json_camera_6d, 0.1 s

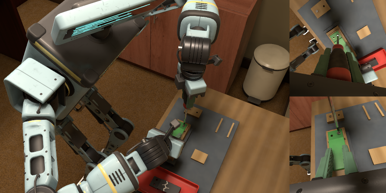R 101 128 1048, 40 -14 91, 87 36 -33, 20. L 135 11 977, 0 64 77, 26 74 -61, 29. Base. Camera 1821, 0 -64 -77
{"right": {"position": [0.101, 0.128, 1.048], "rotation": [0.284, -0.920, -0.271, 0.872, 0.365, -0.326], "gripper": 0.020}, "left": {"position": [0.135, 0.011, 0.977], "rotation": [0.965, -0.204, 0.162, 0.261, 0.745, -0.615], "gripper": 0.029}, "base": [0.000, 0.000, 0.000]}

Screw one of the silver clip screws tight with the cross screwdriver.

{"right": {"position": [0.101, 0.130, 1.049], "rotation": [0.286, -0.921, -0.266, 0.872, 0.365, -0.326], "gripper": 0.020}, "left": {"position": [0.135, 0.013, 0.980], "rotation": [0.965, -0.206, 0.164, 0.263, 0.744, -0.614], "gripper": 0.000}, "base": [0.000, 0.000, 0.000]}
